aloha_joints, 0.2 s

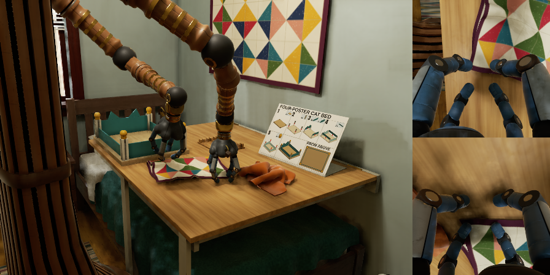R joints 51 60 -128 74 63 -50 -53, 590 -327 20, 0 0 -100, -13 99 0, 63, tips 0 -42 179, 42 0 179, 0 42 179, -42 0 178. L joints -15 46 -94 76 46 -99 -50, 386 -175 139, 8 37 -93, 83 49 26, 50, tips 0 35 179, 35 0 179, 0 -34 179, -35 0 179. Torso joints 672. Base. Camera -493 -1335 645, 67 69 -29, 72 -69 2
[-0.256, 0.804, -1.644, 1.323, 0.796, -1.731, -0.870, 0.25, 0.000, 0.035, 0.179, 0.035, 0.000, 0.179, 0.000, -0.034, 0.179, -0.035, 0.000, 0.179, 0.883, 1.041, -2.229, 1.295, 1.100, -0.867, -0.926, 0.32, 0.000, -0.042, 0.179, 0.042, 0.000, 0.179, 0.000, 0.042, 0.179, -0.042, 0.000, 0.178, 0.672, 0.000, 0.000, 0.000]

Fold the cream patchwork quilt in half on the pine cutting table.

[-0.256, 0.804, -1.645, 1.323, 0.795, -1.732, -0.869, 0.26, 0.000, 0.035, 0.179, 0.035, 0.000, 0.179, 0.000, -0.034, 0.179, -0.035, 0.000, 0.179, 0.876, 1.038, -2.227, 1.286, 1.102, -0.870, -0.926, 0.28, 0.000, -0.037, 0.179, 0.037, 0.000, 0.178, 0.000, 0.037, 0.179, -0.038, 0.000, 0.179, 0.672, 0.000, 0.000, 0.000]
